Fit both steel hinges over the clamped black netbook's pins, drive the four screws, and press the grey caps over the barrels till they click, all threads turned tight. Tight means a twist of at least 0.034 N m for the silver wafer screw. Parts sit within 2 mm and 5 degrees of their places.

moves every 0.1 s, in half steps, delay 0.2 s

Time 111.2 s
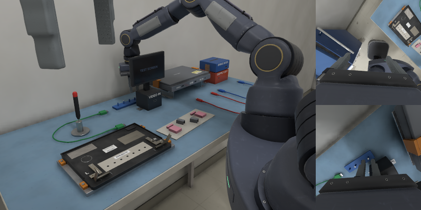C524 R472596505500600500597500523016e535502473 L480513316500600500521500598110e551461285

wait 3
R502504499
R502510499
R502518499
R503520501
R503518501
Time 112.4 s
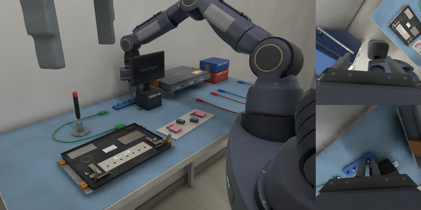C524 R472601505500600500597500523016e534505474 L480513316500600500521500598110e551461285

R502498499500500500484
hold
hold
R501498497
hold
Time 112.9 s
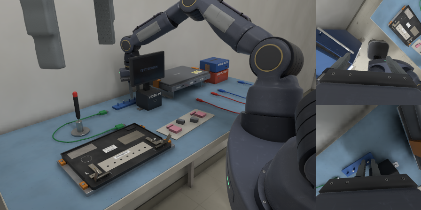C524 R472602505500600500597500523011e534506474 L480513316500600500521500598110e551461285

hold
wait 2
R502488499
R502472499
R501444497
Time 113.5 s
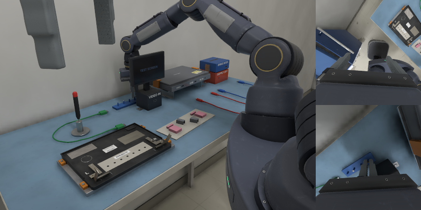C524 R472602505501600500597499523005e534506474 L480513317500600500521500598110e551461285

R499424494
R486428483
R469450467
R447476447
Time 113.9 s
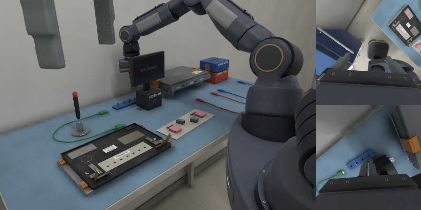C524 R472590505500600500597500523005e536501472 L480513316500600500521500598110e551461285

R428490431
R419498422
R419498419
R426498415501506502500
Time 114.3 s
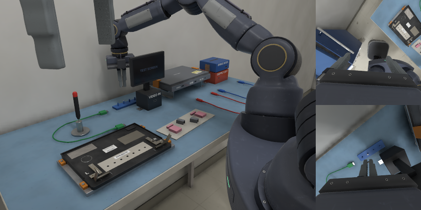C524 R459585493501600500597499523005e530500467 L480513316500600500521500598110e551461285

R438498411501516502500
R462498397501534502500
R488500387498552501500
R507498371498570501500
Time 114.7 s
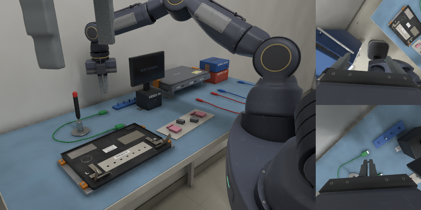C524 R445585475500600501599500515005e519504458 L480513316500600500521500598110e551461285

R518498363500582500500
R521498356500586500500
R522498358500586500500
R522500361500586500500
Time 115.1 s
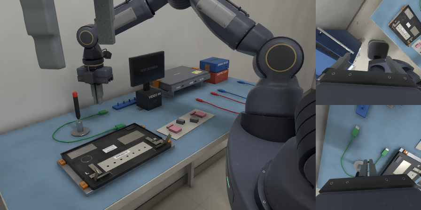C524 R446586447500600501593500464005e517495447 L480513316500600500521500598110e551461285

R522498361498586501500
R521500356498588501500
R521498359500586500500
R522500361500584500500
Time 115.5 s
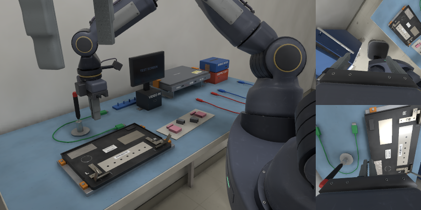C524 R451586418500600500555501416005e517486430 L480513316500600500521500598110e551461285

R521500364498584501500
R518508386498572501500
R515518413498554501500
R510538448500532500500
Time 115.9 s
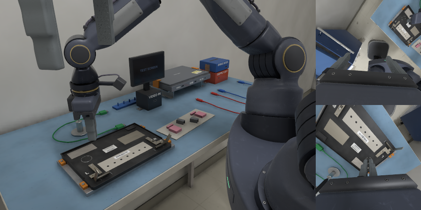C524 R455586389500600501498501400005e517483410 L480513316500600500521500598110e551461285

R506552478500516500500
R501544495
R503528501
R503510501498500501500
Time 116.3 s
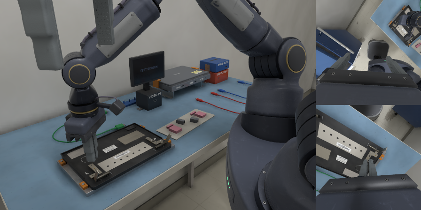C524 R456595379500600501477501403005e515486399 L480513316500600500521500598110e551461285

hold
R501498502
hold
hold
hold
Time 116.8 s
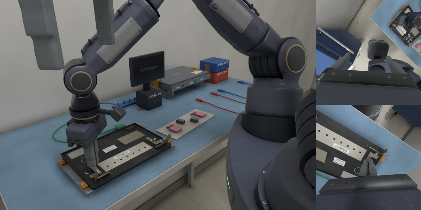C524 R456597379500600500477500403005e514488399 L480513316500600500521500598110e551461285

R504498502
R503498505
hold
hold
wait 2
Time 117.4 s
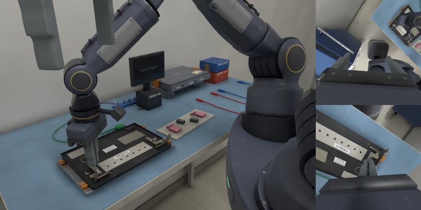C524 R456597380500600500477500403005e514488400 L480513316500600500521500598110e551461285

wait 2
R503504501
R503510501
R503514501
R501512502
R501510502
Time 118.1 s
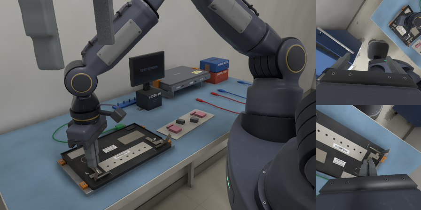C524 R456599379500600500477500403005e513489399 L480513316500600500521500598110e551461285

R502506499
R502504499
R503502501500502500500
R503502501500512500500
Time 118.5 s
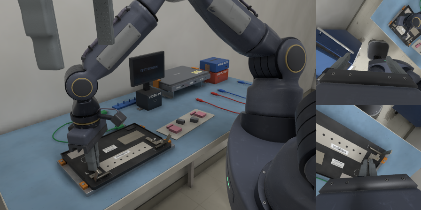C524 R456601380500600500477500403005e512490399 L480513316500600500521500598110e551461285

R503502501500526500500
R503502501500552500500
R503502501500576500500
R503502501500590500500
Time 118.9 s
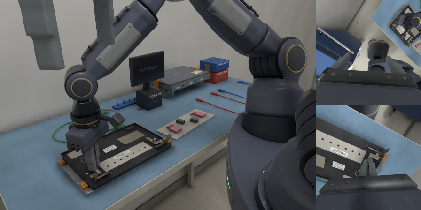C524 R456601380500600500465500406005e512490398 L480513316500600500521500598110e551461285

R503502501500594500500
R503502501500594500500
R503502501498588501500
R503502501499566503500
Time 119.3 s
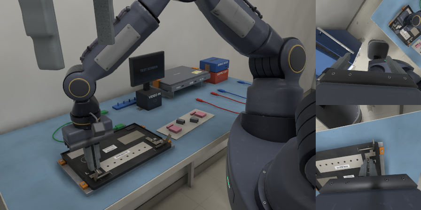C524 R456601380500600501416500446005e514490392 L480513316500600500521500598110e551461285

R502502499501542502500
R502502499500522500500
hold
hold
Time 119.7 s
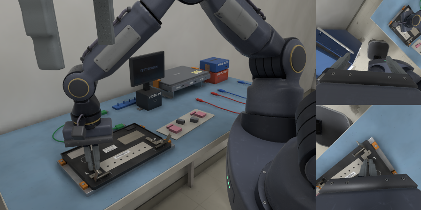C524 R456601380500600501401500485005e515490387 L480513316500600500521500598110e551461285

R502502499500500500510
R502502499500500500508
hold
hold
hold
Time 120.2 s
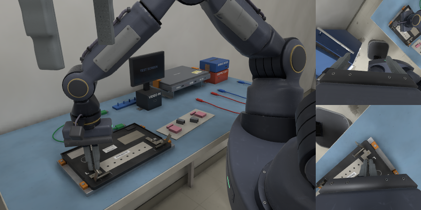C524 R456601380500600501401500486010e515491386 L480513316500600500521500598110e551461285

hold
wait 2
R504490502
R504476502500500500503
R501450502
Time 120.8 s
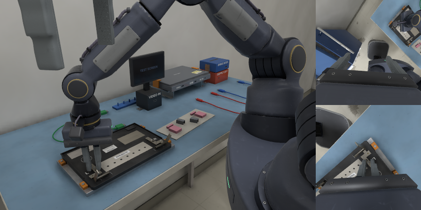C524 R456601379500600500401500486013e515491386 L480513316500600500521500598110e551461285

R501434502500498500500
R499436510500492500500
R498450524500480500500
R494472550500456500500
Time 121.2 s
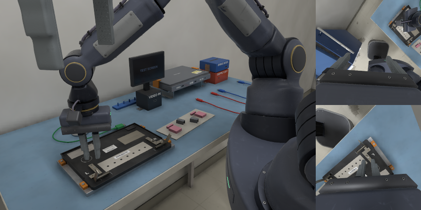C524 R456591380500600501401500485016e519486387 L480513316500600500521500598110e551461285

R492488574500432500500
R488498592500418500500
R487500598500410500500
R486500600500406500500
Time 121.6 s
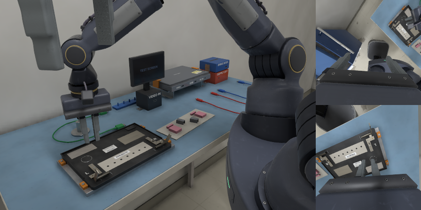C524 R454586391500600501413500451016e519483396 L480513316500600500521500598110e551461285

R486498600500404500500
R488498599500406500500
R489498601500404500500
R490500600502404499500
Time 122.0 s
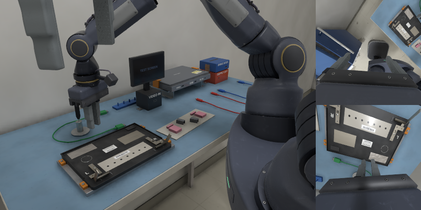C524 R451586412500600500463500407016e517483414 L480513316500600500521500598110e551461285

R490498596502406499500
R489498598500406500500
R490498600500404500500
R492500599500404500500
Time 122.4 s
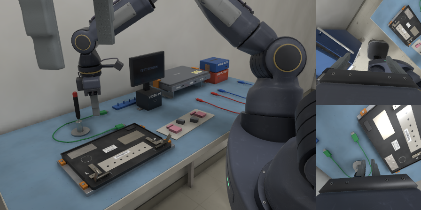C524 R448586433500600500531500405016e516487430 L480513316500600500521500598110e551461285

R492498599500406500500
R492498599500406500500
R495500600500404500500
R496500597500408500500
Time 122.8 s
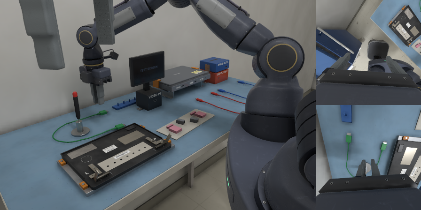C524 R446585454500600500584500446016e517494445 L480513316500600500521500598110e551461285

R501502594500416500500
R515510586500434500500
R533520578501452502500
R552528571501472502500
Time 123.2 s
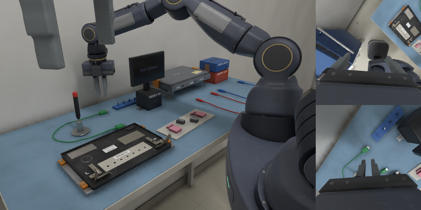C524 R445586474501600500600499506016e517503455 L480513316500600500521500598110e551461285

R564532563
R562532552500498500500
R553528541
R533516525
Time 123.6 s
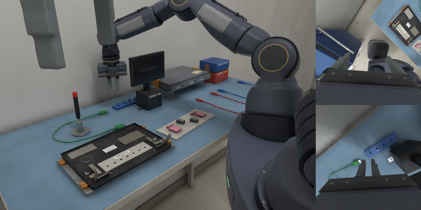C524 R455592489500600500597500523016e523504464 L480513316500600500521500598110e551461285

R518508511
R508502502
hold
hold
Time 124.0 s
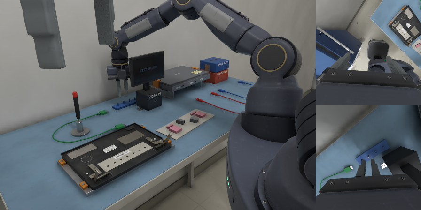C524 R461596494500600500597500523016e527504468 L480513316500600500521500598110e551461285

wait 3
R501496497
hold
R501498497
hold
hold
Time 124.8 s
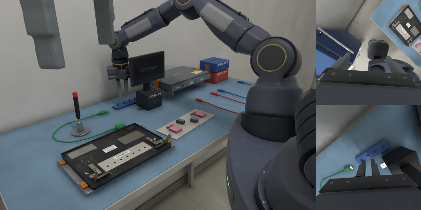C524 R461596494500600500597500523016e528504468 L480513316500600500521500598110e551461285

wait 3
R502504499
R502510499
R501518502
R501522502
R503518501
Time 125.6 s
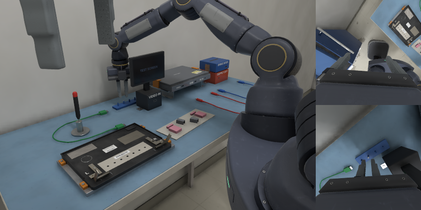C524 R461597494500600500597500523016e527504468 L480513316500600500521500598110e551461285

R502512499
R502506499
R502504499
hold
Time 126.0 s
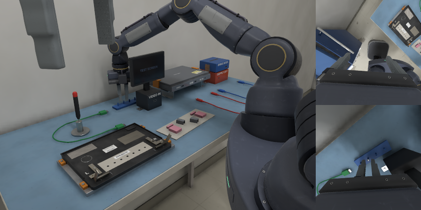C524 R461601494500600500597500523016e526507468 L480513316500600500521500598110e551461285

hold
R501498497500500500484
hold
hold
hold
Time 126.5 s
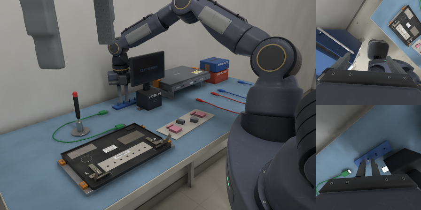C524 R461602494500600500597500523016e526507469 L480513316500600500521500598110e551461285

hold
hold
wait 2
R502488499
R502474499
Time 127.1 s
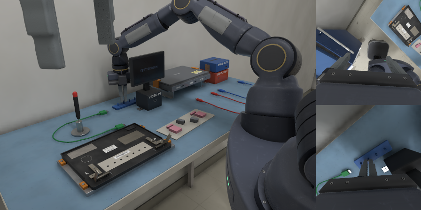C524 R461602494501600500597499523005e526507469 L480513316500600500521500598110e551461285

R502448499
R500430496
R488430486
R473446474
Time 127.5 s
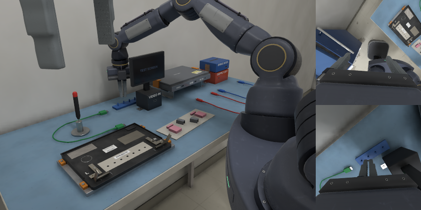C524 R461595494500600500597500523005e527504468 L480513316500600500521500598110e551461285

R449472455
R434490441
R437498430500506500500
R450498425501516502500
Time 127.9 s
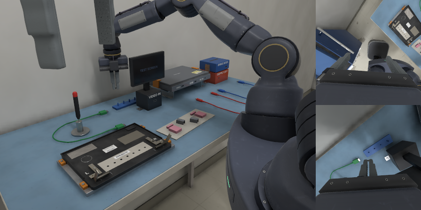C524 R453586487501600500597499523005e525502464 L480513316500600500521500598110e551461285

R474498414501532502500
R494498402500546500500
R506498381500562500500
R513500370500570500500
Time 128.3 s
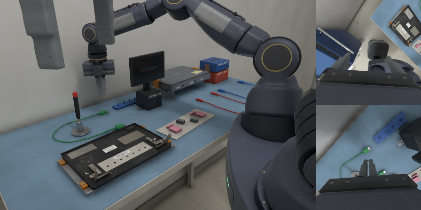C524 R444586470500600500600500507005e518503456 L480513316500600500521500598110e551461285

R515498365500574500500
R516498362500576500500
R515500365500576500500
R516500367498576501500
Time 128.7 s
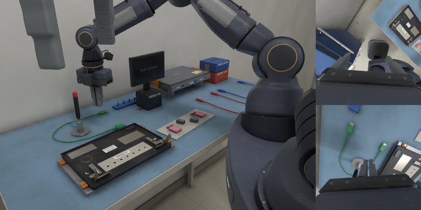C524 R447586443500600500591500458005e517493444 L480513316500600500521500598110e551461285

R517498364498578501500
R518498366500576500500
R517498368500576500500
R518500366500578500500
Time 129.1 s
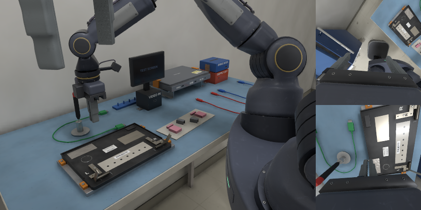C524 R450586415500600500555500417005e516486428 L480513316500600500521500598110e551461285

R520500369500576500500
R518500374500572500500
R515508397498560501500
R512520424498544501500
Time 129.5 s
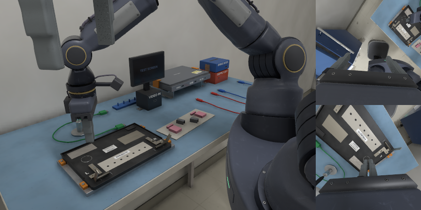C524 R454586387500600501504501400005e516484409 L480513316500600500521500598110e551461285

R506540458498526501500
R502550480500512500500
R502544496500504500500
R503526501
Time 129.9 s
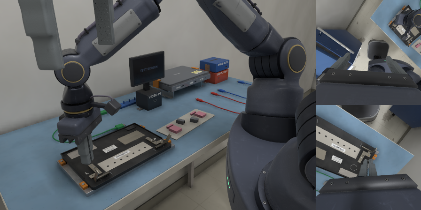C524 R455592373500600500476500403005e515487396 L480513316500600500521500598110e551461285

R504510502
hold
hold
hold
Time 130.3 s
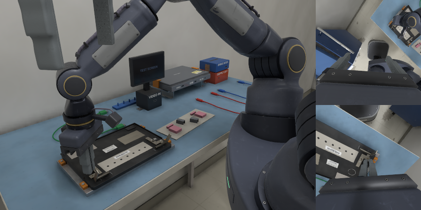C524 R455597372500600500475500403005e513490395 L480513316500600500521500598110e551461285

hold
R502498503
hold
hold
R504500502
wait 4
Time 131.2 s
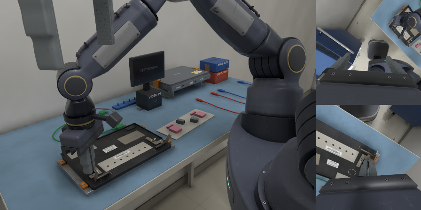C524 R456597373500600500475500403005e513490395 L480513316500600500521500598110e551461285

hold
R503502501
R503508501
R503510501
R501508502
R501508502
R503506501
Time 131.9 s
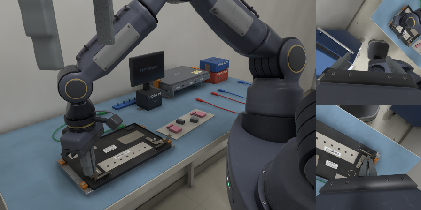C524 R456599373500600500475501403005e513491394 L480513316500600500521500598110e551461285

R503504501
R503502501500502500500
R501500502500510500500
R501498502500520500500
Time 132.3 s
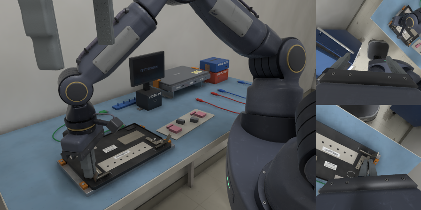C524 R456601373500600500475501403005e512492394 L480513316500600500521500598110e551461285

R502498503501542502500
R504498502501562502500
R505498504499574503500
R505498504498572501500
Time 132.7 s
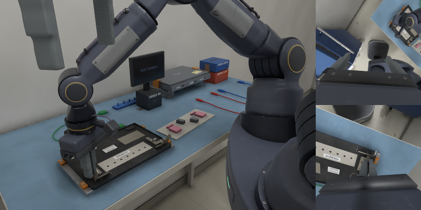C524 R456601373500600501454501411005e513492393 L480513316500600500521500598110e551461285

R504498502500554500500
R503498501500530500500
R503498501500514500500
hold
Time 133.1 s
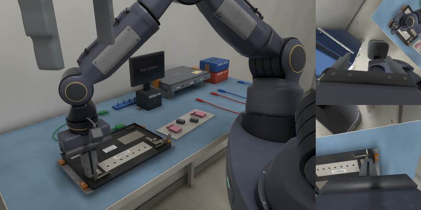C524 R456601373500600501420500439005e514491388 L480513316500600500521500598110e551461285

hold
R501498502500500500510
R501498502500500500508
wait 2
R503500501
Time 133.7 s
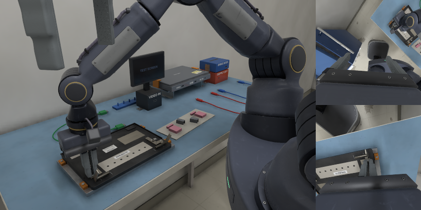C524 R456601373500600501418501443005e514491388 L480513316500600500521500598110e551461285

hold
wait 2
R504488502
R504470502
R501434502
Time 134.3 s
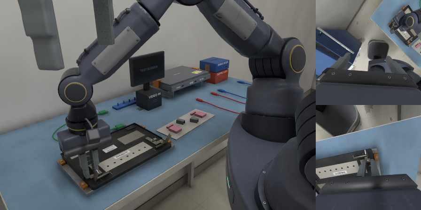C524 R456601373500600501418501442013e514491387 L480513316500600500521500598110e551461285

R501400502500500500532
R503374501
R504372502
R497396511500492500500
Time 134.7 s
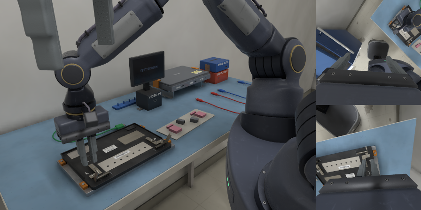C524 R456588373500600501418500442013e519485389 L480513316500600500521500598110e551461285

R492428526500480500500e514482520
R479466560500456500500
R466486593500432500500
R457498619499416498500
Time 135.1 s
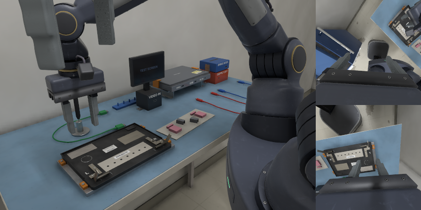C524 R455567375500600501422500437045e525478393 L480513316500600500521500598110e551461285

R451498632500406500500
R451500632500402500500
R452500633500400500500
R453500631500400500500
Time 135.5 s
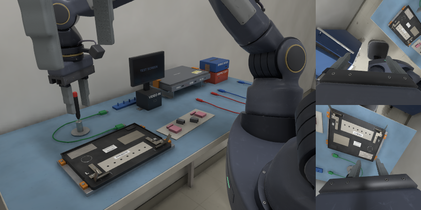C524 R446565398500600500468500405045e520480409 L480513316500600500521500598110e551461285

R453498631500402500500
R458500612501416502500
R467500588501432502500
R481498559501454502500
